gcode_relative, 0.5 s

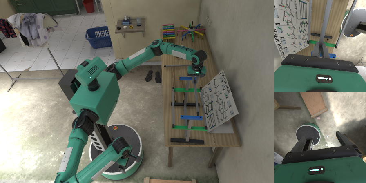R 404 -360 255, 0 0 -100, 0 -100 0, 110. L 694 247 382, -1 0 -100, -98 -20 1, 11. Base. Camera 706 -694 1340, -29 60 -75, 94 31 -11

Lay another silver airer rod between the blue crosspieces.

T2 G91 G1 X19.5 Y3.7 Z-18.3 A-0.3 B-0.3 C-0.5 S0.2
